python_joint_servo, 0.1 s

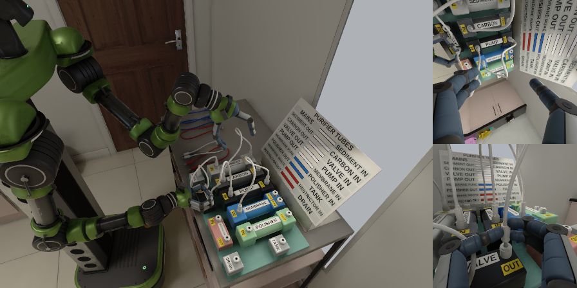R joints -6 -22 121 70 -29 17, 549 -156 945, 99 -12 3, -12 -99 8, 5, tips 0 -10 125, 12 11 131, -12 12 131. L joints -36 51 104 -25 -92 -157, 634 -114 1206, 41 -19 -89, 91 2 41, 86, tips 0 52 145, 12 -51 146, -12 -52 146. Torso joints 549. Base. Camera 491 -695 1757, 9 71 -70, 99 -12 1
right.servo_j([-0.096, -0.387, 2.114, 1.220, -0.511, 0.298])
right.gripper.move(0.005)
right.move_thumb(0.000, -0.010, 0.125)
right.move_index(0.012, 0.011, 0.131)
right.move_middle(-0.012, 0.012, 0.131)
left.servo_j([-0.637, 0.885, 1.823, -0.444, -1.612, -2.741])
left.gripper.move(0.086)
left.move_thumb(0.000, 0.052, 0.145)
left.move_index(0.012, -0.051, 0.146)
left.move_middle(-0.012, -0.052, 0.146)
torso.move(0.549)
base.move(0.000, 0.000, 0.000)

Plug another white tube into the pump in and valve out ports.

right.servo_j([-0.095, -0.388, 2.108, 1.234, -0.509, 0.281])
right.gripper.move(0.000)
right.move_thumb(0.000, 0.003, 0.117)
right.move_index(0.012, -0.004, 0.122)
right.move_middle(-0.012, -0.003, 0.122)
left.move_thumb(0.000, 0.051, 0.145)
left.move_middle(-0.012, -0.051, 0.146)
